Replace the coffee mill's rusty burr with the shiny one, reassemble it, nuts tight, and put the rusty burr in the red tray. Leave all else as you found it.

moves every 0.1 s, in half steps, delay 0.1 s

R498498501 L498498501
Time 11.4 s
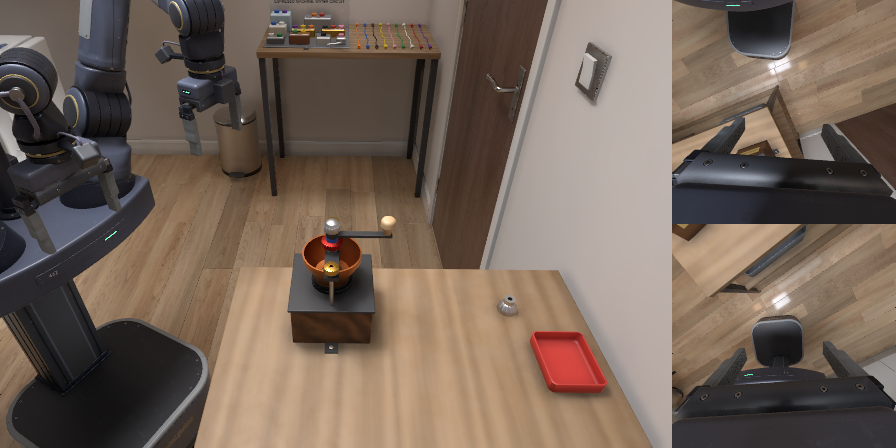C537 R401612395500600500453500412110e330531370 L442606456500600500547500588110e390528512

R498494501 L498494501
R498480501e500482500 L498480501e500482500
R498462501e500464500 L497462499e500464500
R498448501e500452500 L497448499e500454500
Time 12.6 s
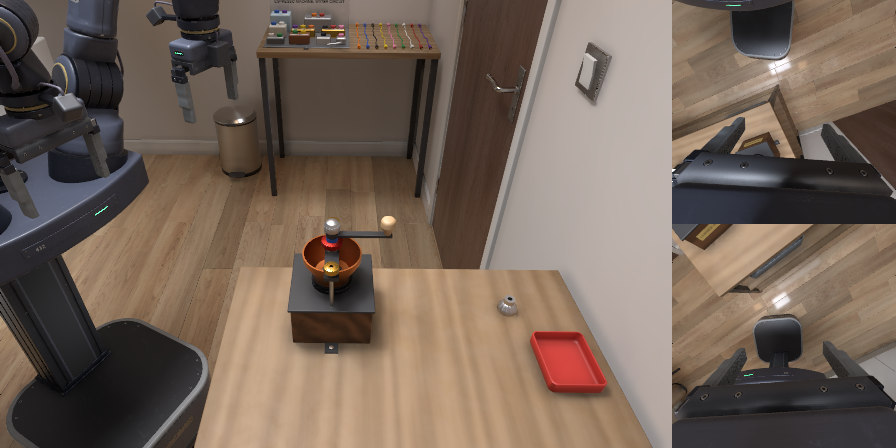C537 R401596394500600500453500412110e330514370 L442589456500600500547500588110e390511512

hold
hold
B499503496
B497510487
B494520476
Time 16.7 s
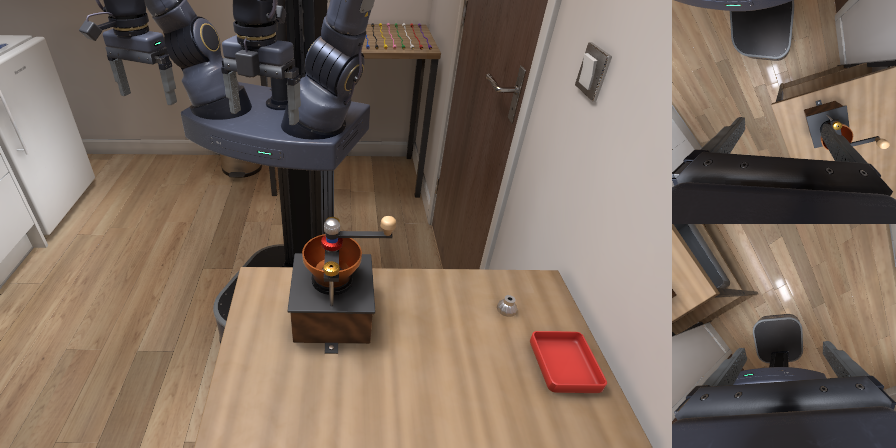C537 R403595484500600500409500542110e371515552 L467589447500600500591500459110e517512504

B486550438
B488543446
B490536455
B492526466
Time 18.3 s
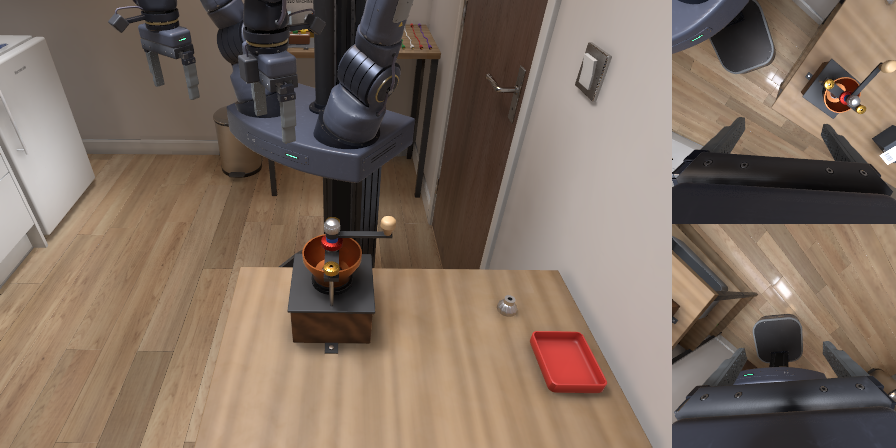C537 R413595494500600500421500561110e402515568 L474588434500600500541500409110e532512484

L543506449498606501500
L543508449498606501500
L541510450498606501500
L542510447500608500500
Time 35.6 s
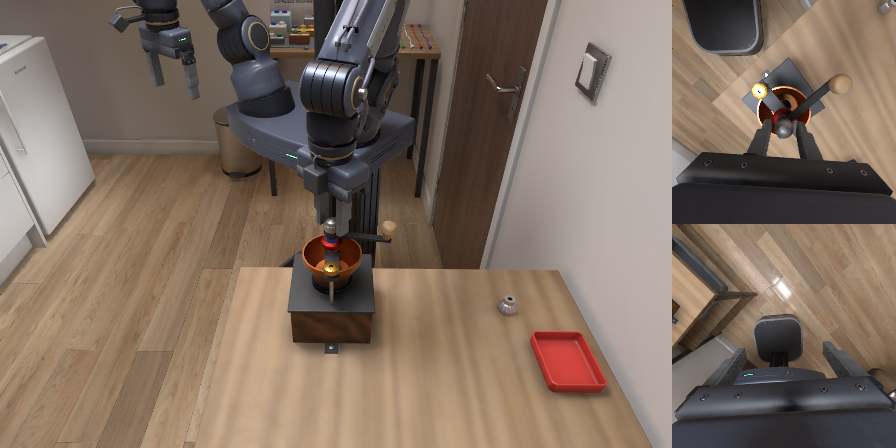C537 R414595494500600500421500561110e402515568 L498617403500600500563500422035e525520466

L501498502500620500500
L501498502500622500500
L499498503500620500500
L499498503500622500500
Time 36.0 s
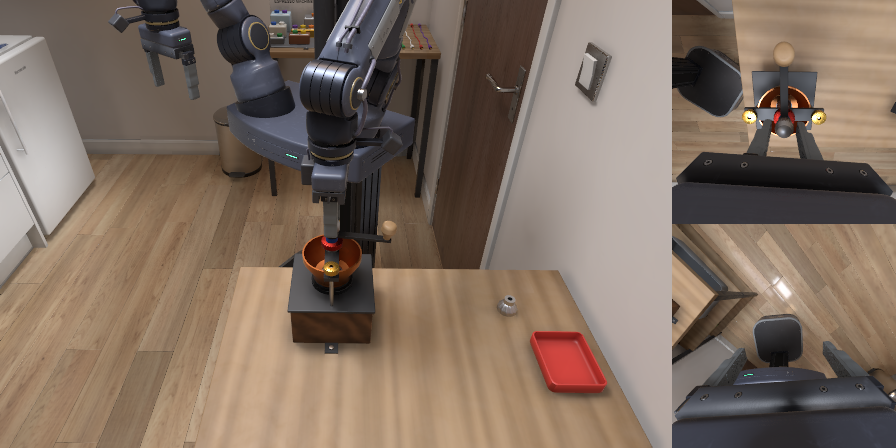C537 R414595494500600500421500561110e402515568 L498617403500600500491500400035e529521465

L501498502500622500500
L501498502500622500500
L501498502500622500500
L499498503500614500500
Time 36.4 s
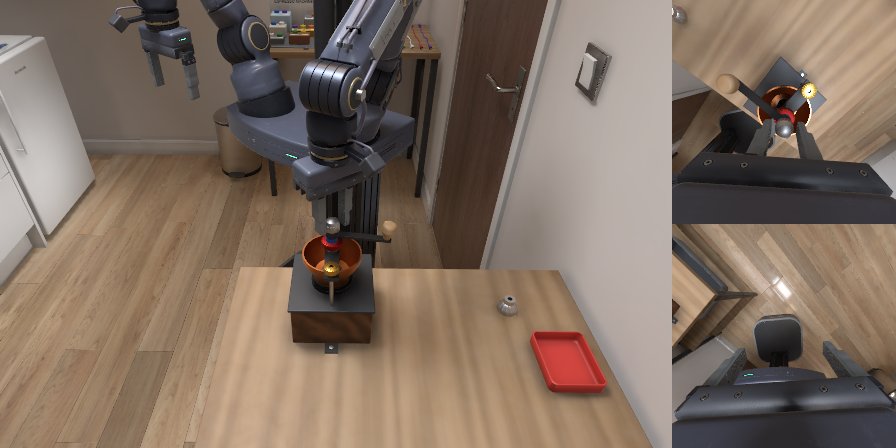C537 R414595494500600500421500561110e402515568 L498617403500600500412500452035e532522464

L502500503500598500500
L500500504500574500500
L499498503500564500500
L499498503500556500481e521512493
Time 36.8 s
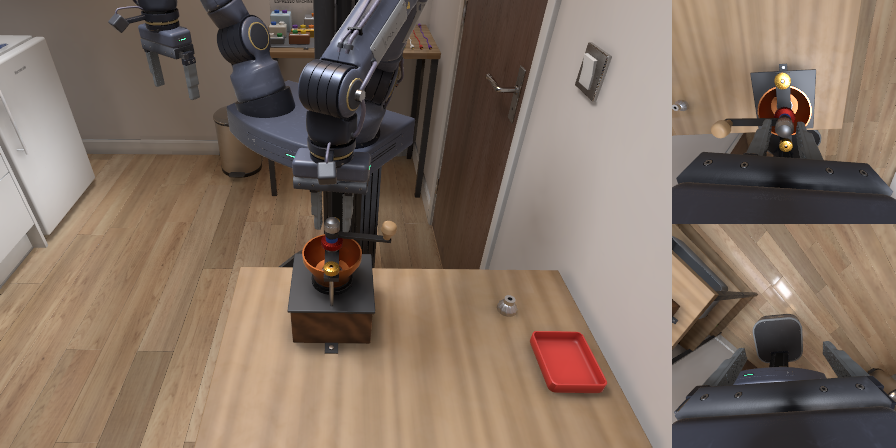C537 R414595494500600500421500561110e402515568 L498617403501600500401501515035e534523463

L501498502501536502500
hold
hold
hold
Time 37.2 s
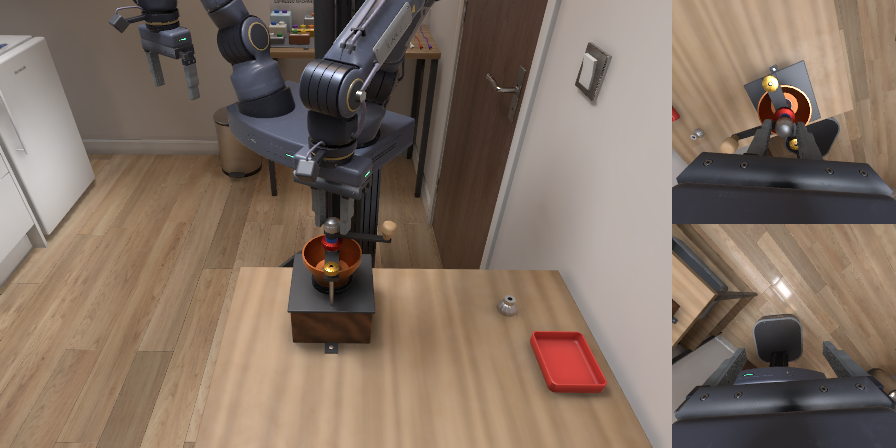C537 R414595494500600500421500561110e402515568 L498617403500600501411500546034e537525462

hold
hold
hold
L499498503499452498500
L499498503499404498500
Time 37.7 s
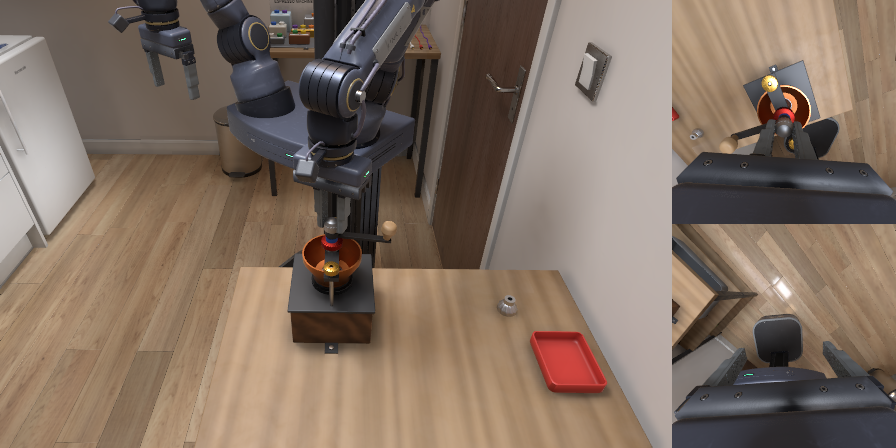C537 R414595494500600500421500561110e402515568 L498617403500600501411500545025e537525462

L501498502499382498500
L501498502500380500500
L501498502499378498500
L501498502499376498500
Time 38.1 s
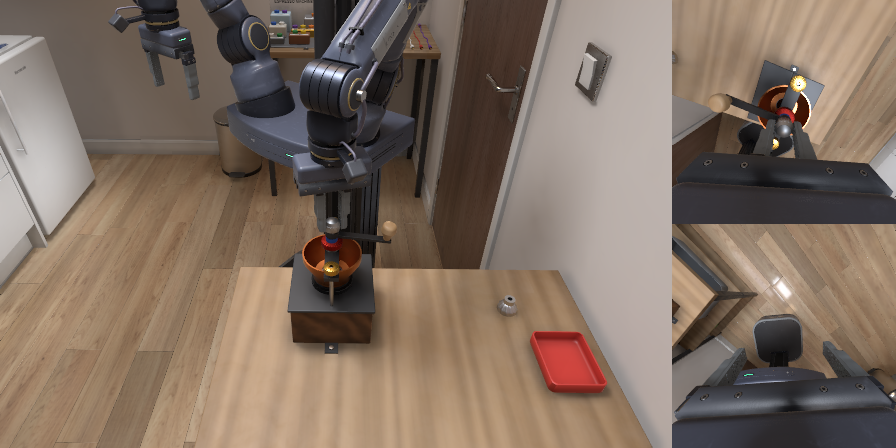C537 R413596494500600500421500561110e402515568 L498617403500600500407500462025e534523463

L501498502500376500500
L501498502500378500500
L502498503500378500500
L502498503500378500500
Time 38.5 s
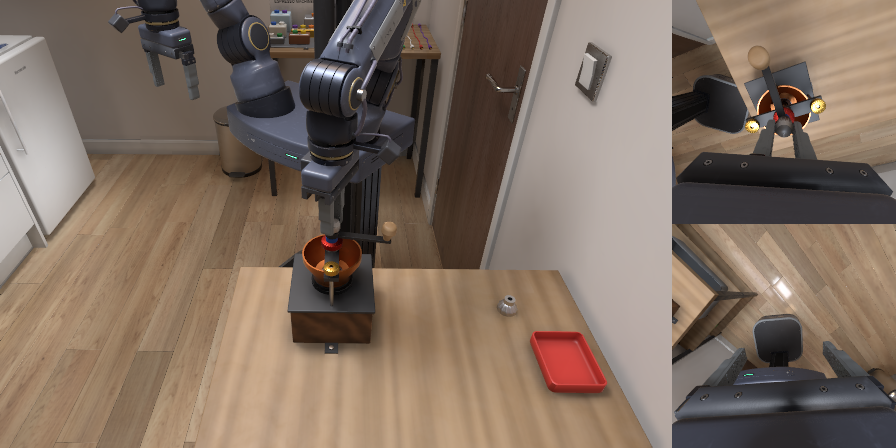C537 R413596494500600500421500561110e402515568 L497617403500600500469500405025e531522464

L502498503500378500500
L502498503502378499500
L502498503502380499500
L502498503502378499500
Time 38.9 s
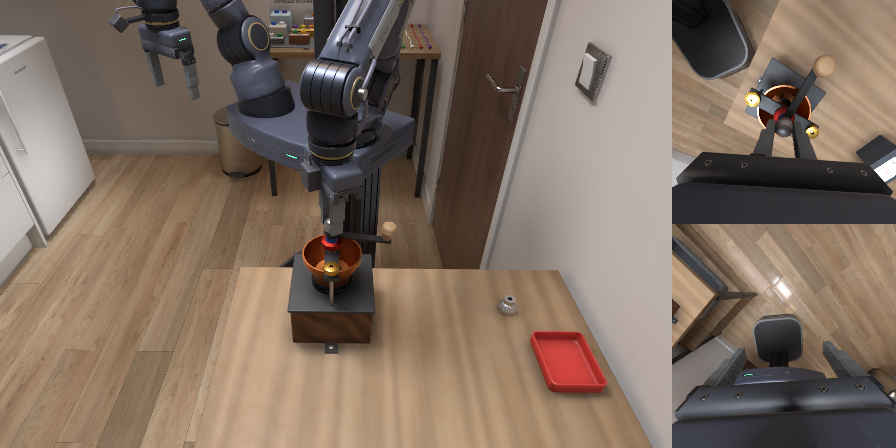C537 R413596494500600500421500561110e402515568 L497617403499600500543500410025e528520465

L502498503500378500500
L502498503500378500500
L500498504500378500500
L500498504500378500500e488498500
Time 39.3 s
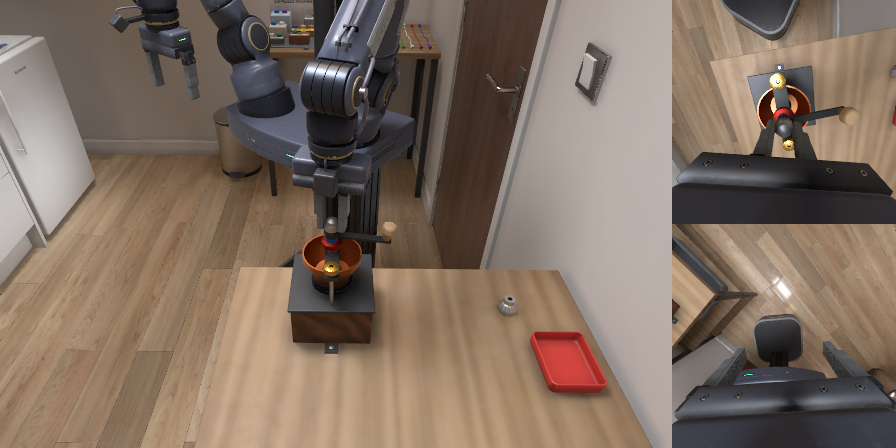C537 R414596494500600500421500561110e402515568 L498617403500600500599500486025e525519466

L500498504500380500500
L500498504500380500500
R499500503 L500498504500380500500
L500498504500380500500
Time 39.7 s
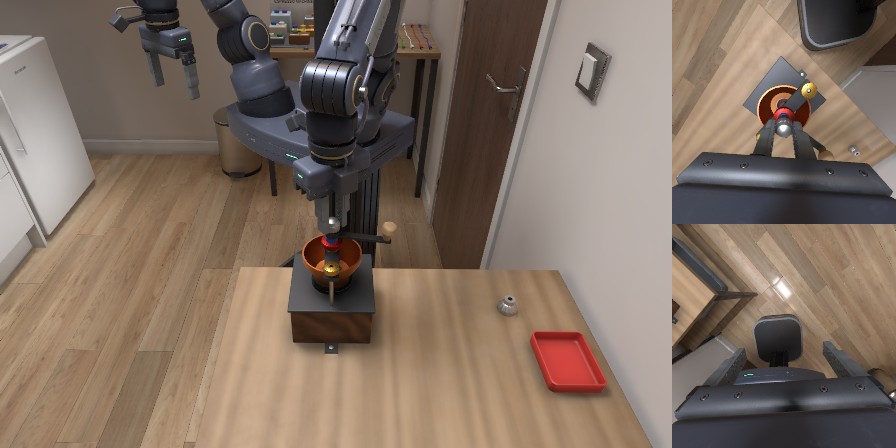C537 R414596494500600500421500561110e402515568 L498617403500600500575500566025e522519467

L500498504501378502500
L500498504500378500500
L500498504500378500500
L499498503500382500500
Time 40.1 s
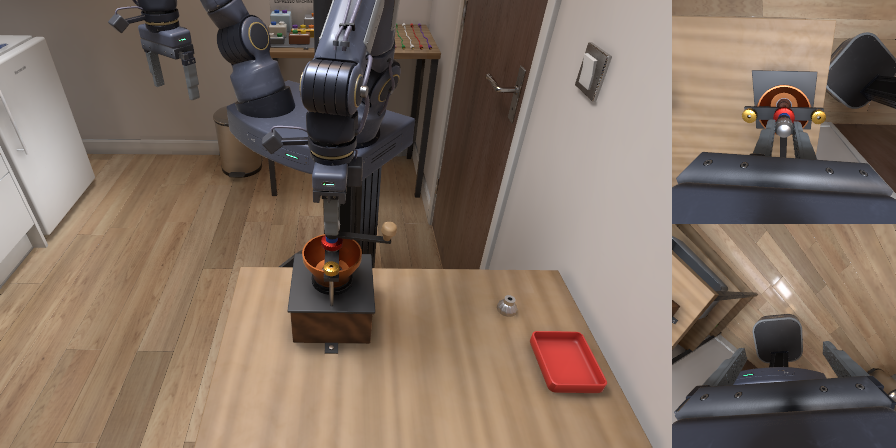C537 R413596494500600500421500561110e402515568 L498617403500600500497500600025e517518468

L499498503500380500500
L499496503500378500500
L499496503500378500500
L499494503500386500500e449502510
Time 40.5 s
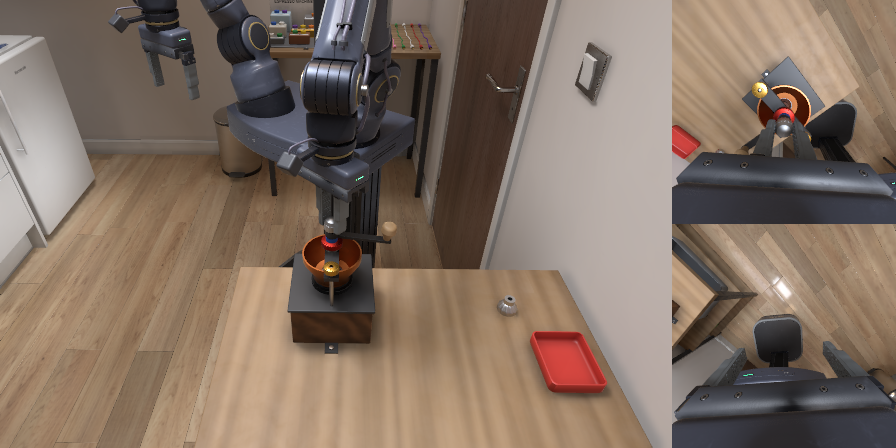C537 R413596494500600500421500561110e402515568 L498617403500600500430500571025e512517469

L499494503500428500500
hold
L501498502500496500500
hold
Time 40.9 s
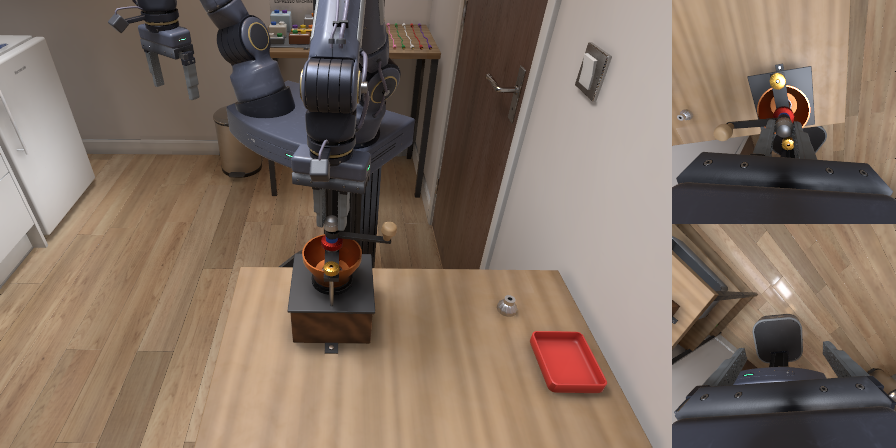C537 R413596494500600500421500561110e402515568 L497616403500600500403500525025e505518470

L501494502
L501480502e489496509
L505462502500502500500e485494518
L519452497500506500500e488494516
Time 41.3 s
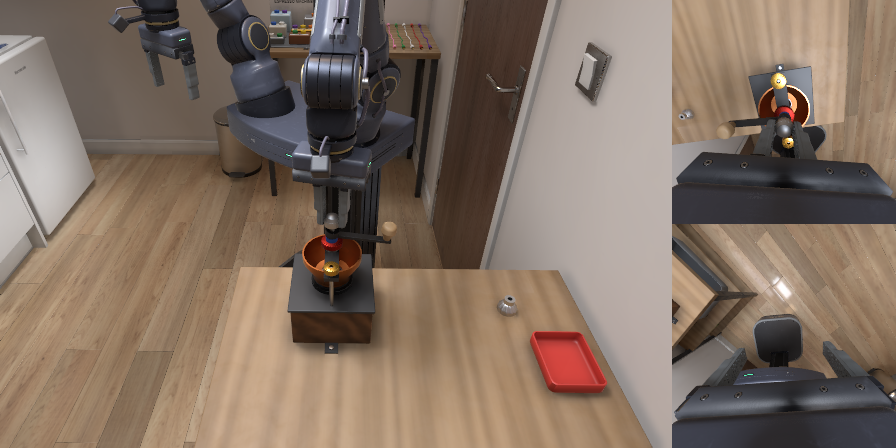C537 R413595494500600500421500561110e402515568 L498614403500600500403500525025e504517471

L540452489500508500500e502496508
L578466475500514500500
L610488464500518500500
L628512459500522500500
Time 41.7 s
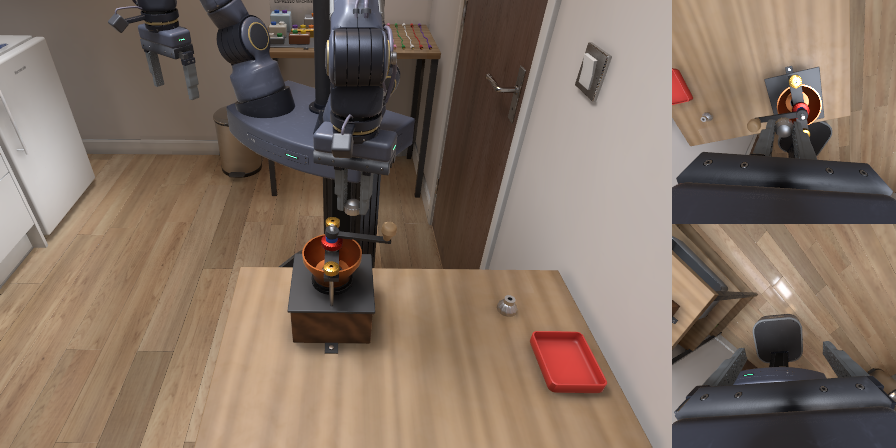C537 R413596494500600500421500561110e402515568 L509606399500600500405500532025e505517472

L627532457500526500500
L625552461499532498500
L614568462497536499500e544546435
L602586466497536499500e545554432
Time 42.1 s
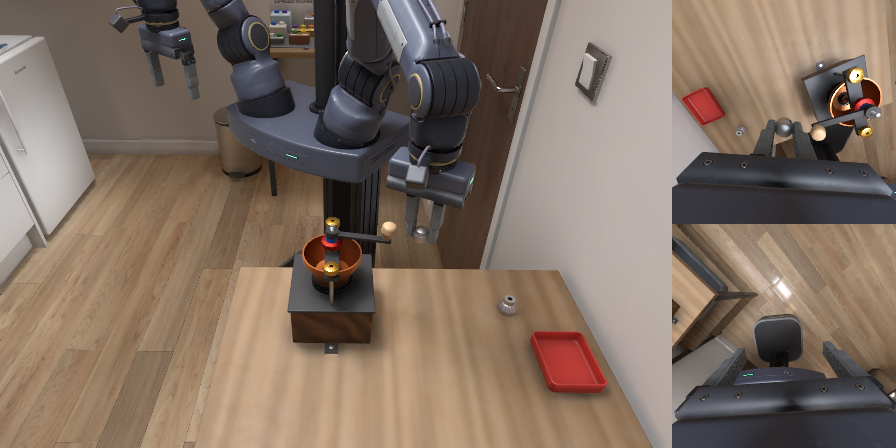C537 R413596494500600500421500561110e402515568 L532612391500600501412500548025e513523461

L592604472498536501500
L572618478500532500500
L557626482499530498500
L539632488497524499500
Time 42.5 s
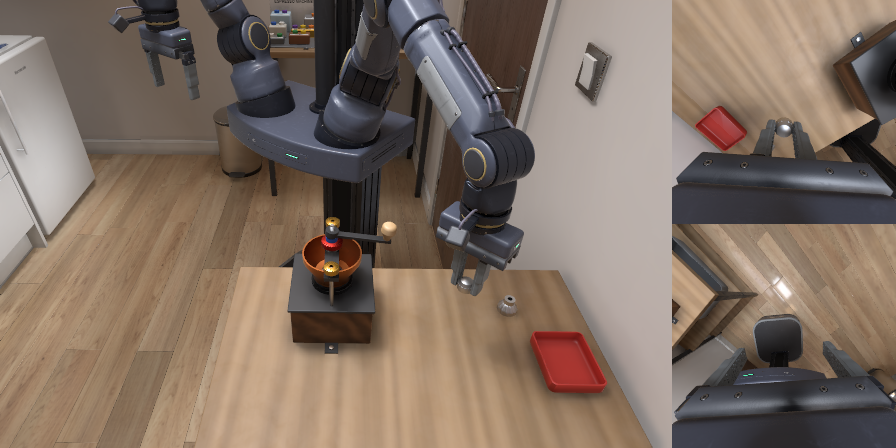C537 R414596494500600500421500561110e402515568 L551633385500600501427499568025e522536446

L524632494498520501500
L511614499498514501500
L503594501499510498500
L498558501499506498500
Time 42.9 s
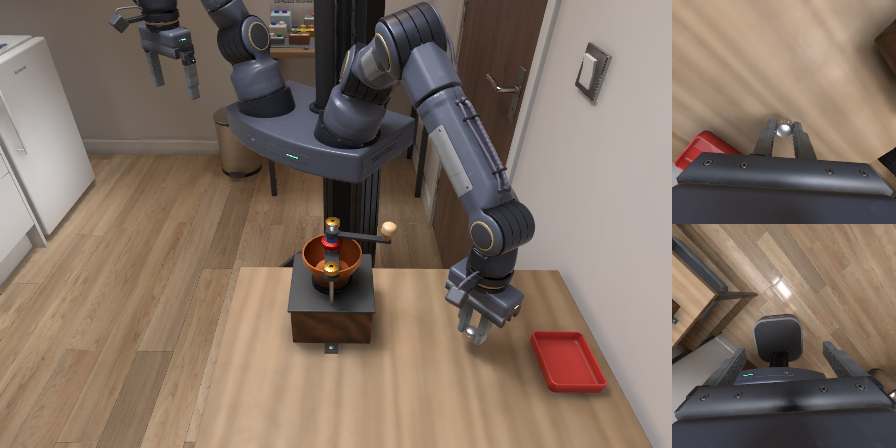C537 R414596493500600500421500561110e402515568 L558662383500600500438499578025e527552436

L497536504500504500514
L499514503
L499502503
hold
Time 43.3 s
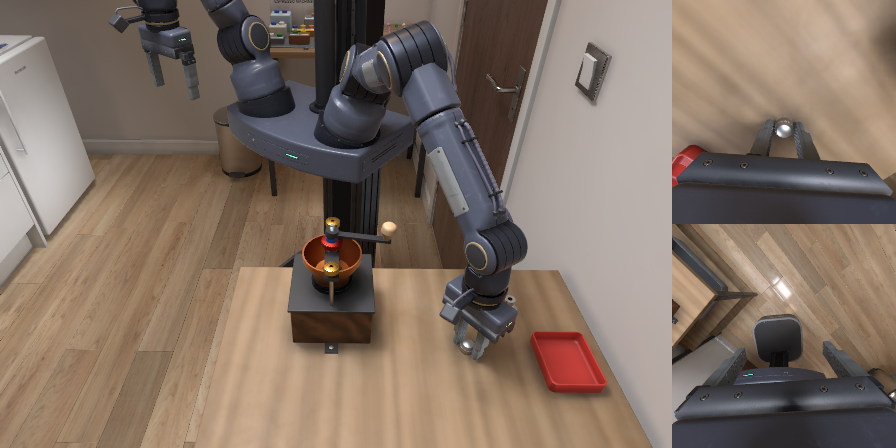C537 R414596494500600500421500561110e402515568 L558669383500600500440500580037e528558433

hold
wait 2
L499478503
L499454503498502501500
L497418502498506501500
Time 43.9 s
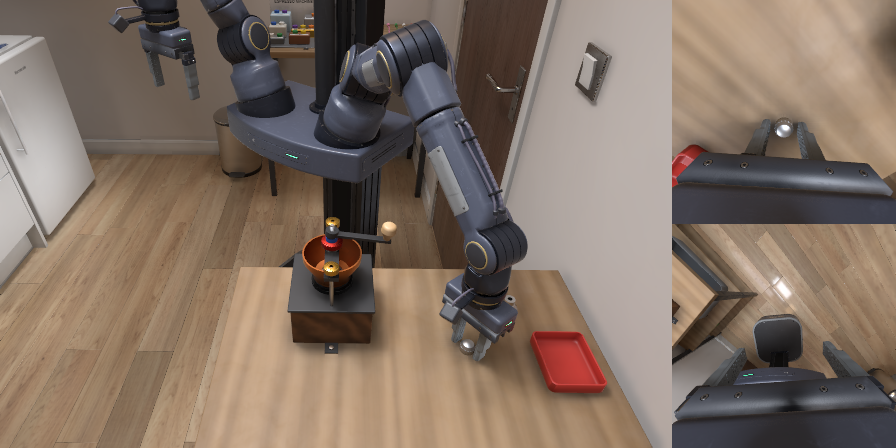C537 R414596493500600500421500561110e402515568 L558669383500600500440500580039e528557433

L491388505498512501496
L482368508498518501500
L469366515497522504500
L455366518498528505500
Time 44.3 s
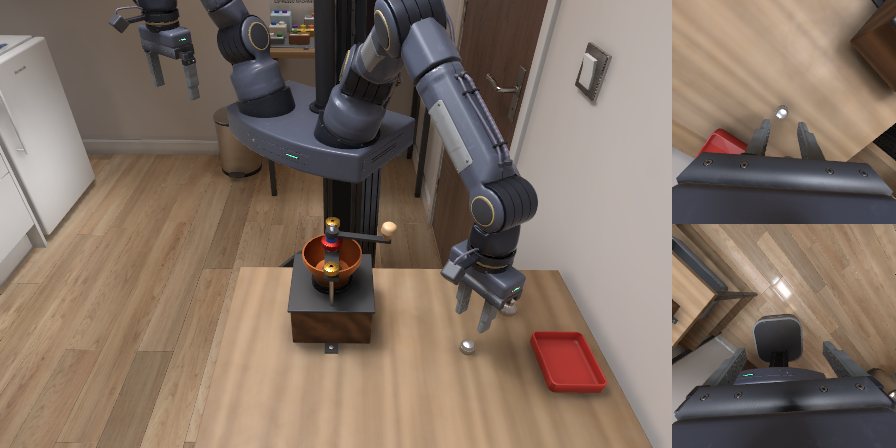C537 R414596494500600500421500561110e402515568 L556647383499600499446501584039e527543441

L442374523499532507500
L424386528498538508500
L407398533498542508500
L392414539498540508500
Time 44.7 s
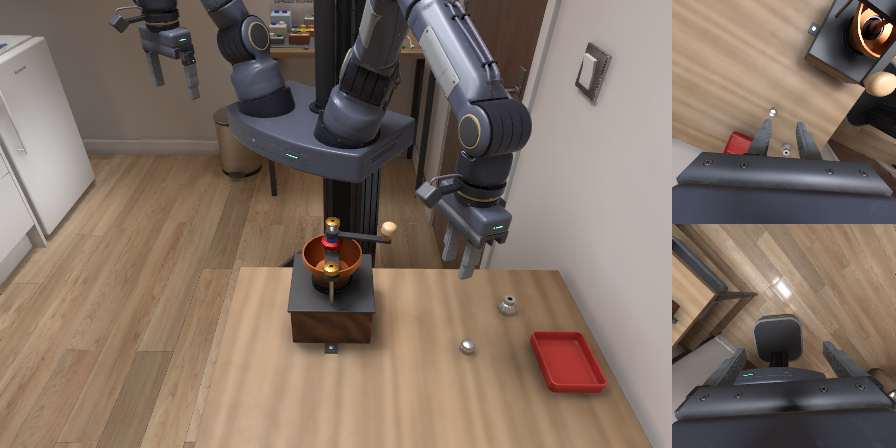C537 R414596494500600500421500561110e402515568 L544621387494600497467500594035e525527455

L384432542499536507500
L374454545501530506500
L369476548501524506500
L377508545500518504500
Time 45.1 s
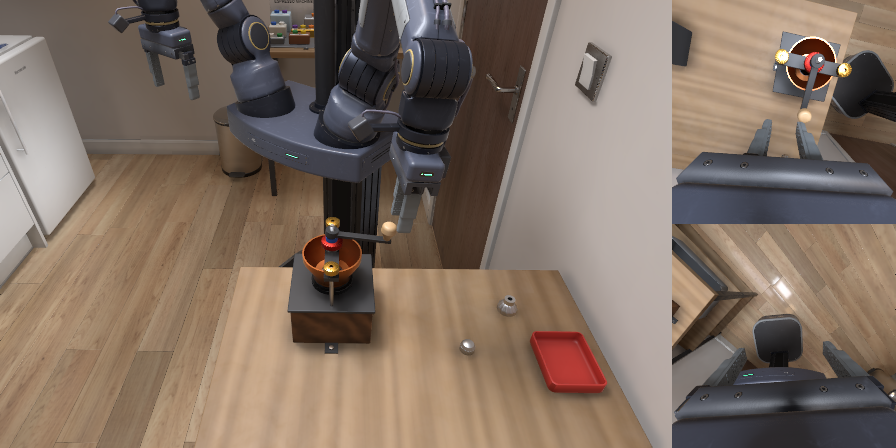C537 R414596494500600500421500561110e402515568 L520607395489599499492501600035e524518468

L394534540500512504500
L430556527501508502500
L468562513
L490552506
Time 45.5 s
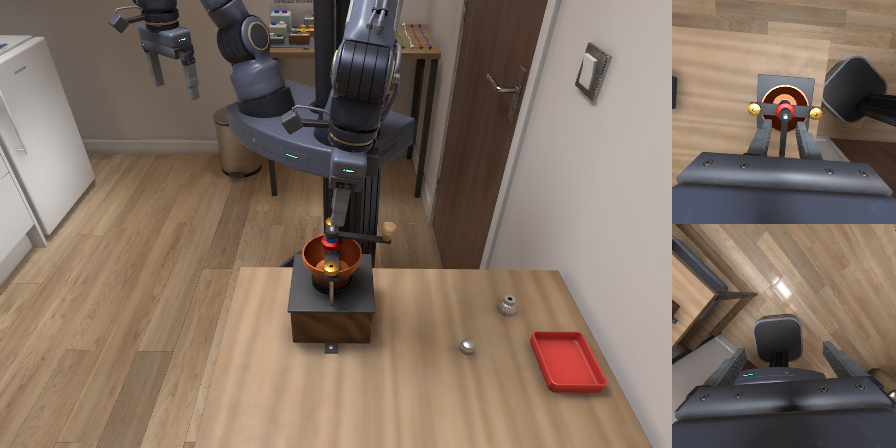C537 R413596494500600500421500561110e402515568 L499612403487599500503500600035e520517470

L499532503499500503478
L501514502
hold
hold
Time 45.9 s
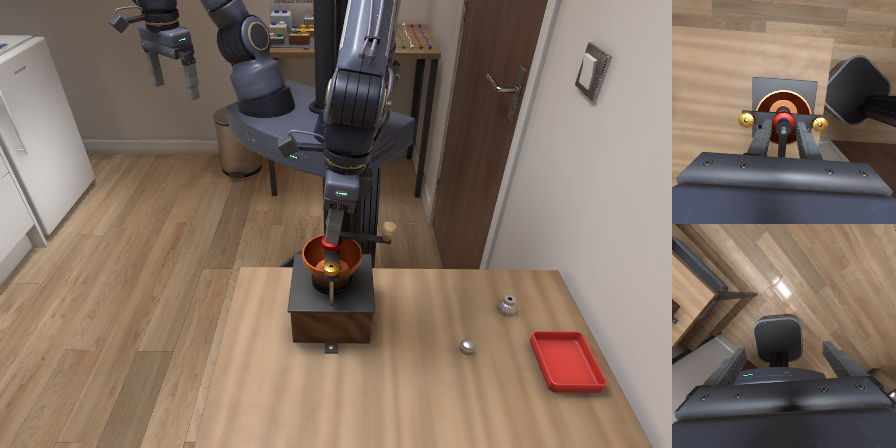C537 R413596494500600500421500561110e402515568 L498621403486599500503500600035e518518467

hold
hold
hold
hold
L502494503500500484500
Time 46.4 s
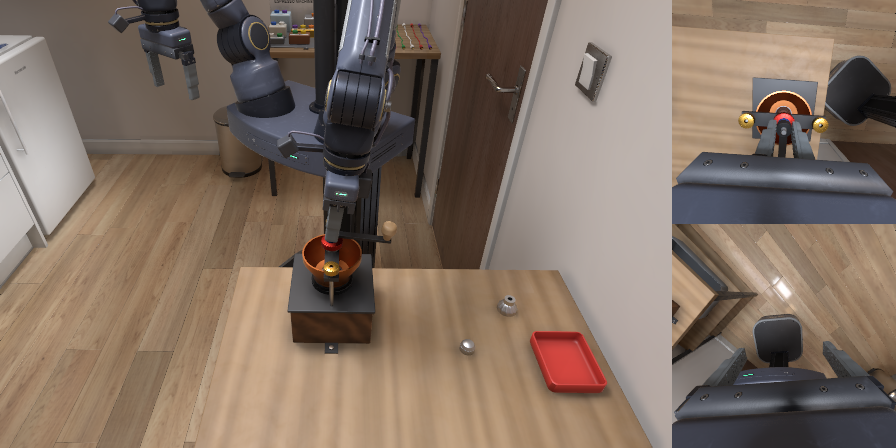C537 R413596494500600500421500561110e402515568 L497621403486599500503500600021e518518467

L502488503500500470500
L501472502498500476500
L501458502
L505450502
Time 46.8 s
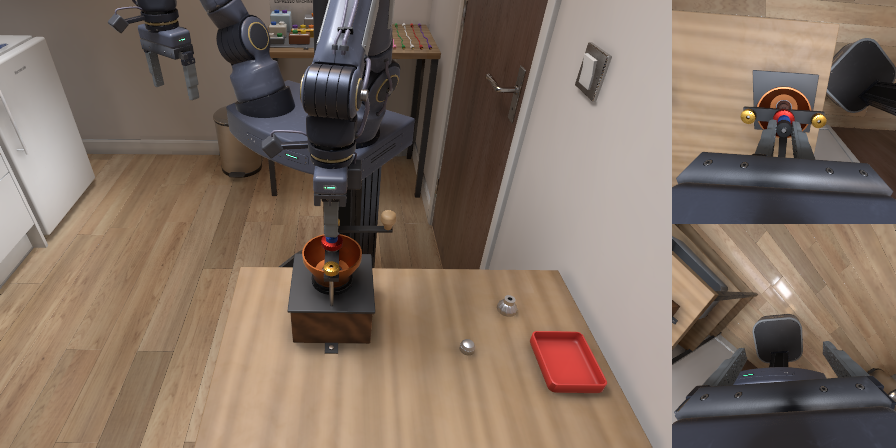C537 R413596494500600500421500561110e402515568 L497617403500600500503500600021e514518468

L511456496
L534480479500504500500
L562510463502508499500
L592536447502514499500
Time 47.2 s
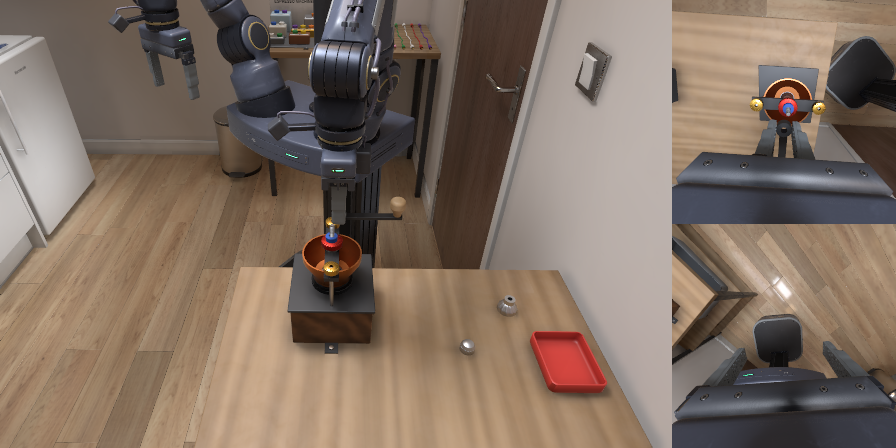C537 R413596494500600500421500561110e402515568 L500611401500600499504501600021e516517470

L608550438499520498500
L612558438497526499500
L612564438497530499500
L608570438498532501500
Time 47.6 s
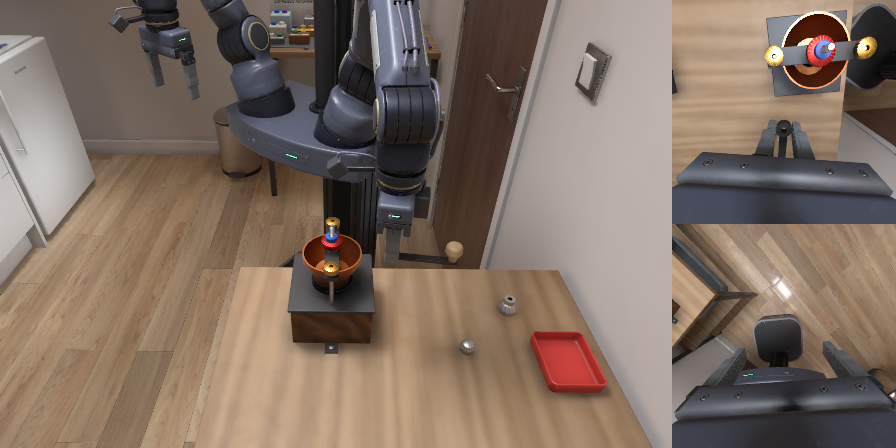C537 R413596494500600500421500561110e402515568 L524622387500600500521500598021e519524458

L604576440500534500500
L599584443499532498500
L594594446497528499500
L577604453497520499500
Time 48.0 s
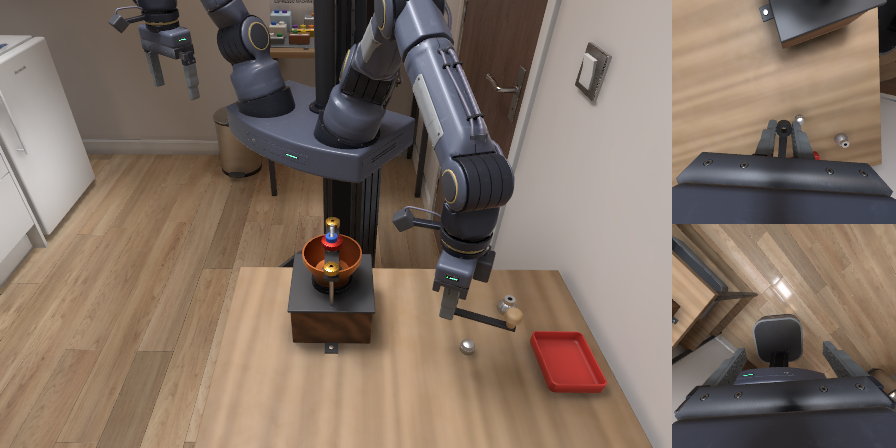C537 R414596493500600500421500561110e402515568 L545639375500600501542499591021e527541443

L564612462497514499500
L538606477
L517590490497504499500
L503560498
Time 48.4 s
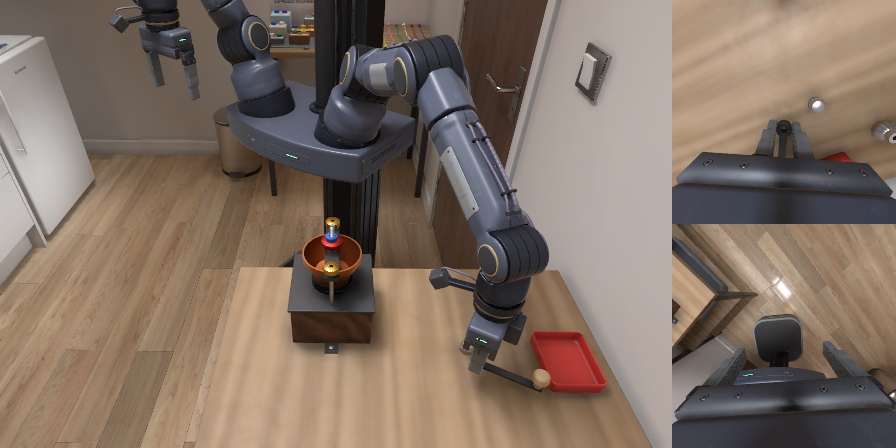C537 R414596493500600500421500561110e402515568 L557662368499600500550500587021e535562433

L498536501500500500513
L498514501
hold
hold
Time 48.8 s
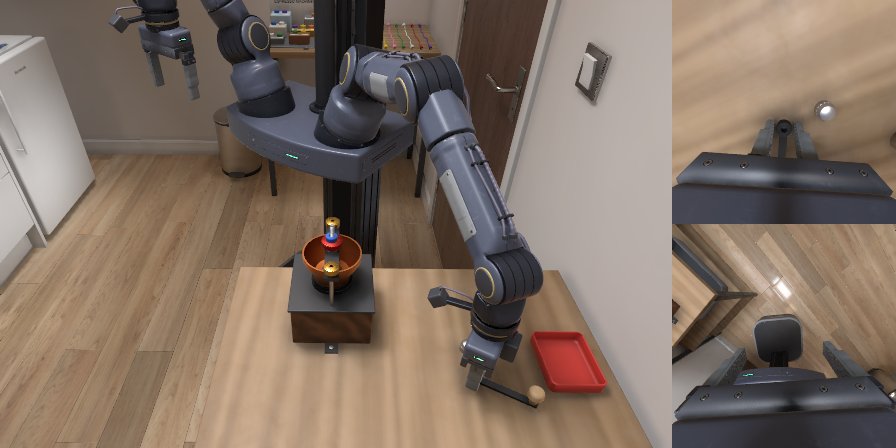C537 R414596494500600500421500561110e402515568 L558669368499600500550500586034e536569431

hold
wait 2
L499480503
L497456504499502498497
L489416509499506498500
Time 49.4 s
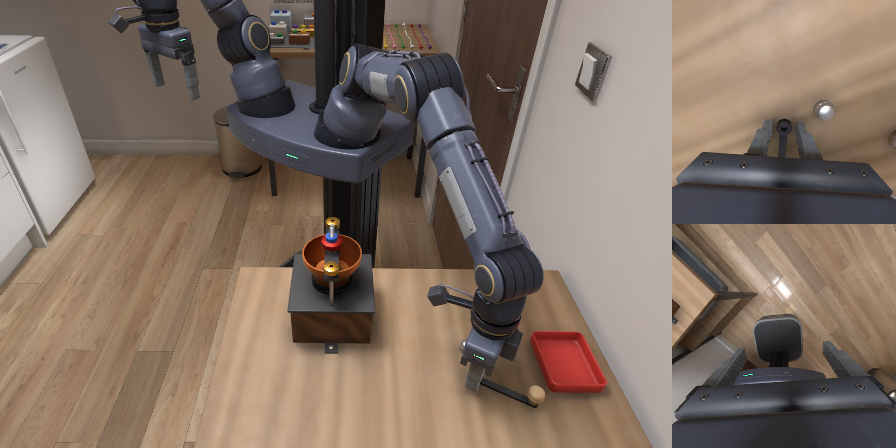C537 R414596493500600500421500561110e402515568 L557667368500600500550500586034e535568431

L478390514500514500500
L461374524500524500500
L444376535500534500500
L429386546500544500500
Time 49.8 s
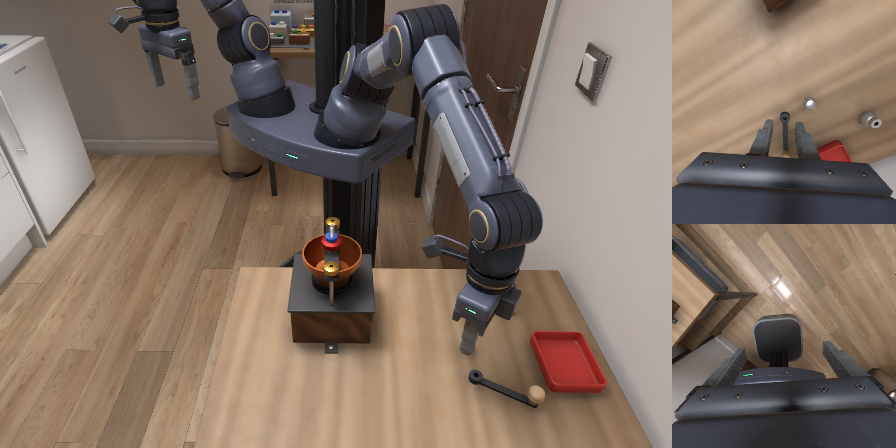C537 R414596494500600500421500561110e402515568 L551645371500600499561501579031e533552437

L419394552500556500500
L408404558503570501500
L401412561503578501500
L396426564502584499500
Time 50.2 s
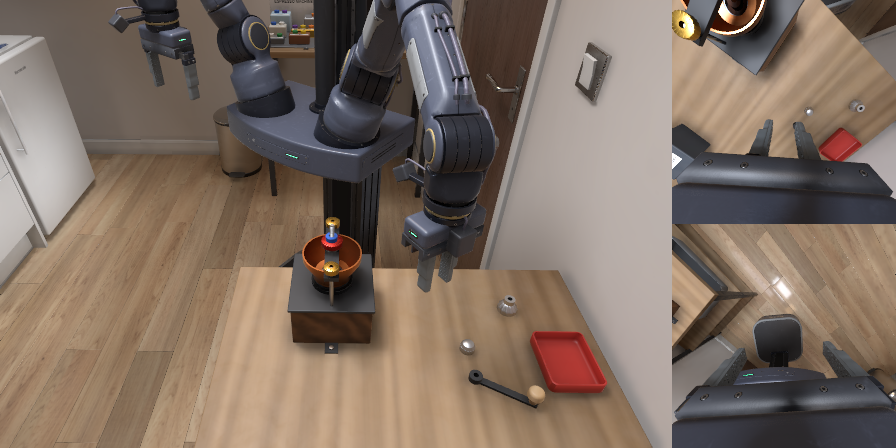C537 R413596494500600500421500561110e402515568 L534624381500600500588501547031e528532450

L389436568500588500500
L387450569500580500500
L386462570500572500500
L401492561502558499500
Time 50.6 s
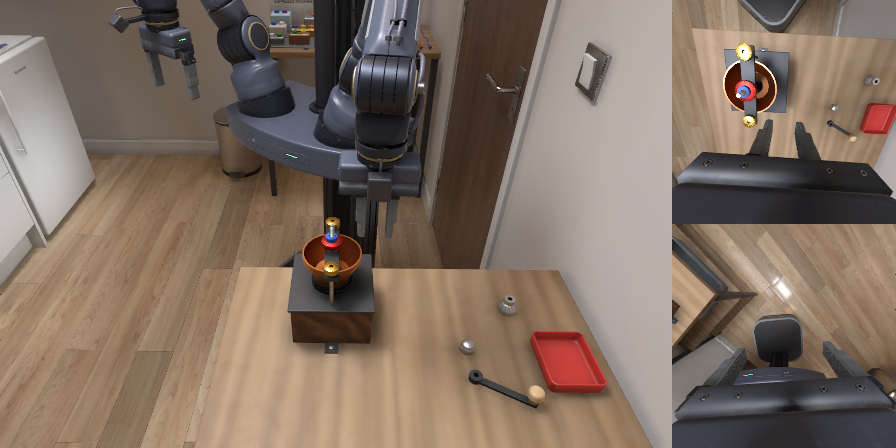C537 R414596494500600500421500561110e402515568 L514613393500600499600500495031e527521464

L421518551503548501500
L455546530503534501500
L482560512501526502500
L497552504500514500500
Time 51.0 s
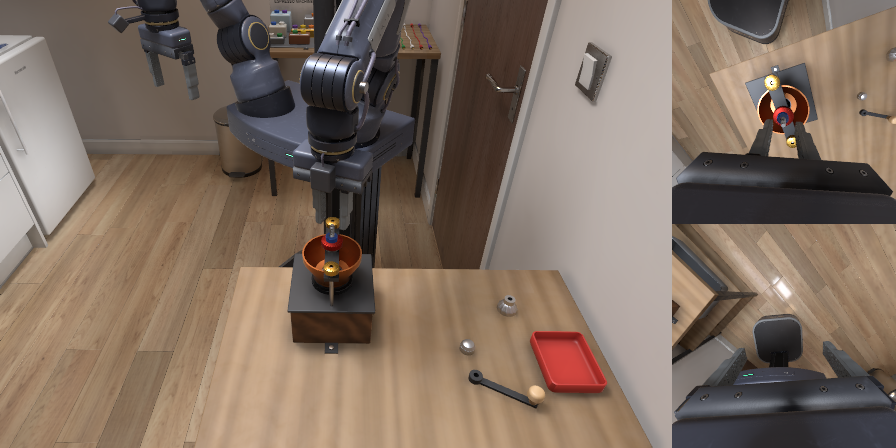C537 R413596494500600500421500561110e402515568 L498617403500600500591500459031e525519466

L501532502498506501479
L501514502
hold
L501498502
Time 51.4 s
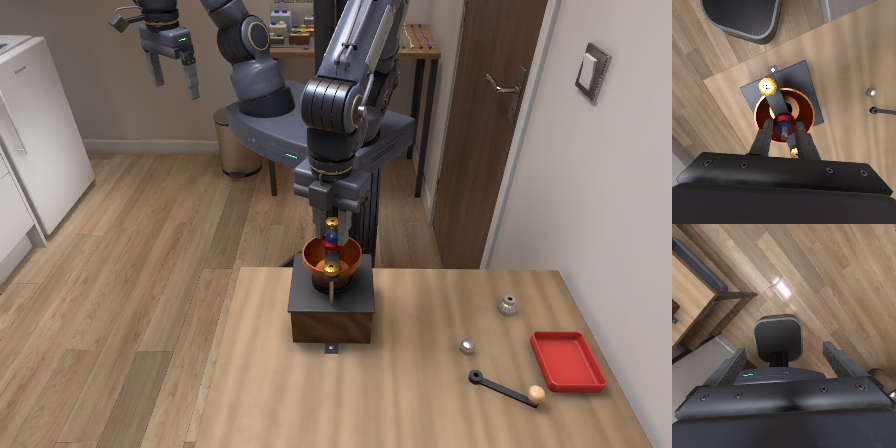C537 R413596494500600500421500561110e402515568 L498623403500600500589500454024e524521463

hold
hold
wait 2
L501478502500502500500
L501458502500506500500
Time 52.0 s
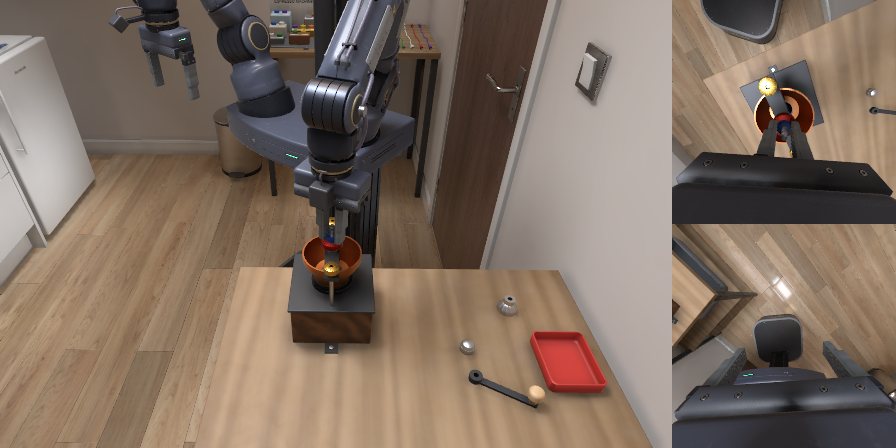C537 R413596494500600500421500561110e402515568 L498623403500600500589500454019e524521463

L499438503500516500500
L497436502500526500500
L480460497500538500500
L461498492500550500500
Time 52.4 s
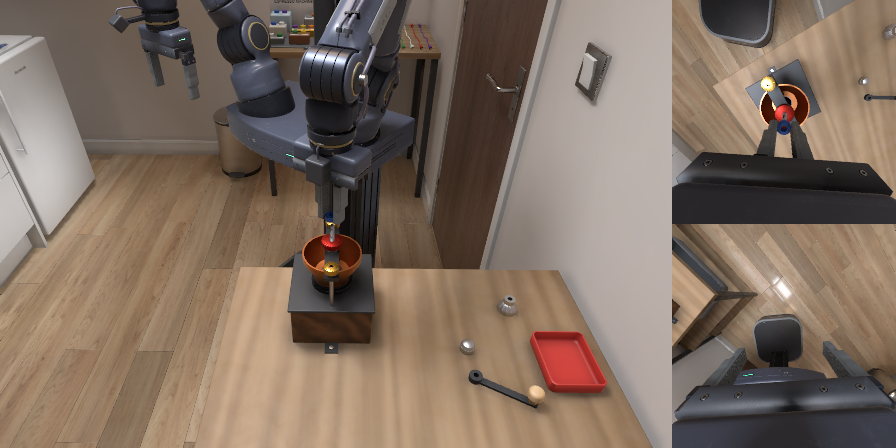C537 R413596494500600500421500561110e402515568 L497613403499600500584500445019e526519467

L430538486500564500500
L407566481500574500500
L397586479500586500500e448558423
L399596478500592500500e448570423
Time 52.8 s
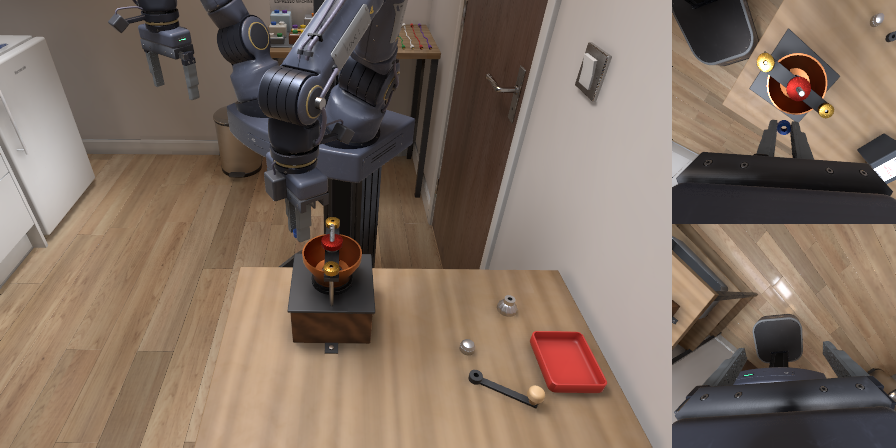C537 R413596494500600500421500561110e402515568 L484618400500600501553501415019e520523459

L411604480498586501500
L417614482498580501500
L433622487498566501500
L449628490498554501500
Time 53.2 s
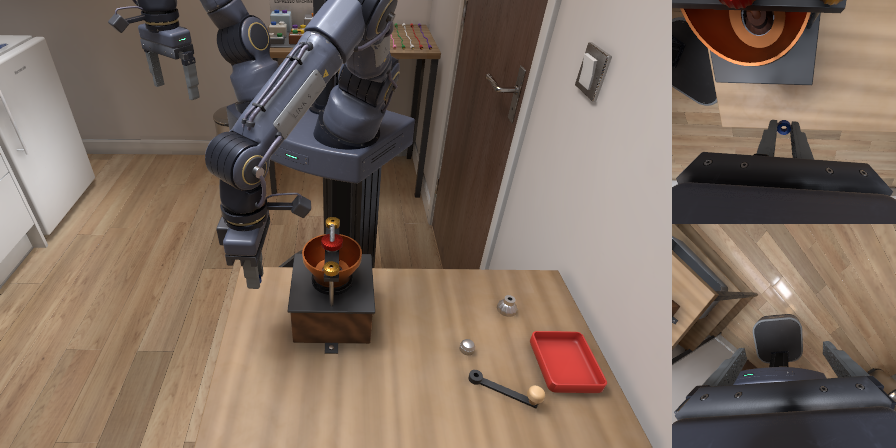C537 R413596494500600500421500561110e402515568 L463643395501600501487501401019e509539444

L469618494498542501500
L487594498499530503500
L498560501499516503500
L501538502498506501513
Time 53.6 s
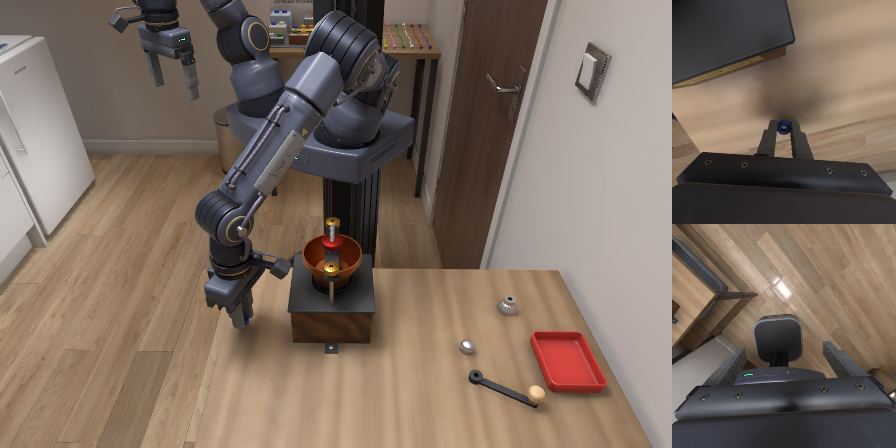C537 R413596494500600500421500561110e402515568 L457666394500600501460501408019e502556435

L503516501
hold
L501498502
hold
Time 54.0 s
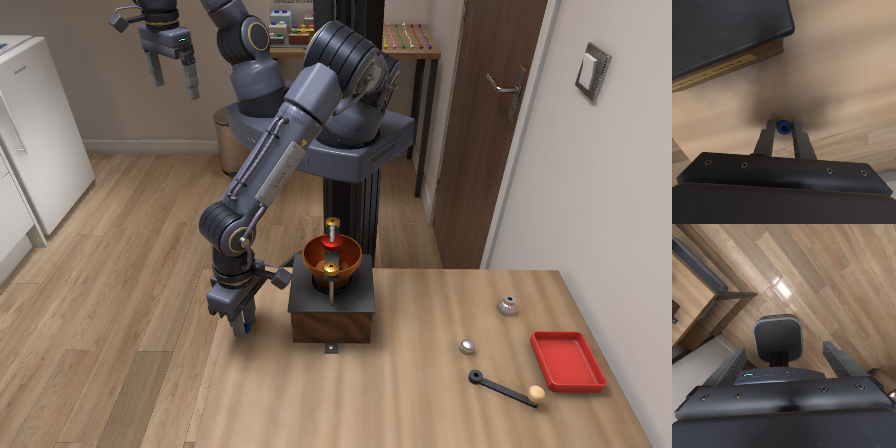C537 R413596494500600500421500561110e402515568 L457669394500600500459500409031e501559434

hold
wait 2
L501480502500502500500
L503456501500506500515
L508420502500516500500
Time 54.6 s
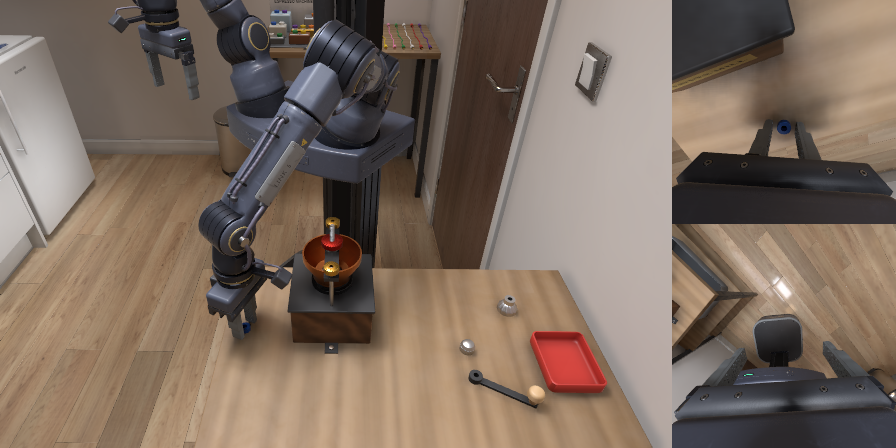C537 R413596494500600500421500561110e402515568 L457668394500600500459500409032e501558434

L515390506500526500500
L528372510500540500500
L541372512500552500500
L558374514500568500500
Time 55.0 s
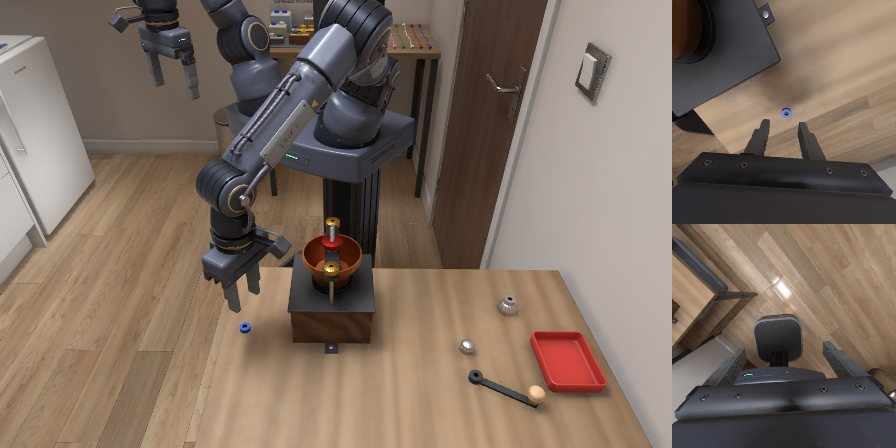C537 R413596494500600500421500561110e402515568 L459651394500600500447500415040e508546440

L569380517500580500500
L585386521502592499500
L591400525502598499500
L601418526500596500500
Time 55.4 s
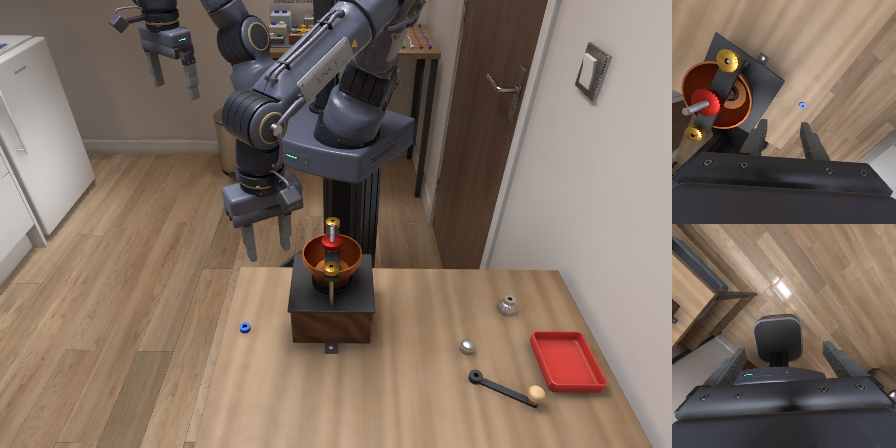C537 R413596494500600500421500561110e402515568 L474623397500600500409500459047e524532450

L602446528500586500500
L585486521500572500500
L556526515502560499500
L527558508502546499500
